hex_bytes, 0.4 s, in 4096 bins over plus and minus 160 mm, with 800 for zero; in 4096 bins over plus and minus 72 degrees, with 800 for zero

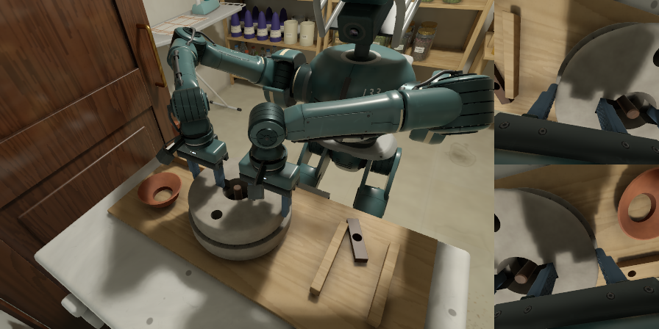R -132 475 474, 0 100 1, -86 -1 52, 62. L 13 476 389, 0 100 1, -86 0 51, 62. Base. Camera 588, -5 67 74, 100 8 0

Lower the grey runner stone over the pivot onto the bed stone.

7FD80387B80080080087E8028048798017FF806880800800800
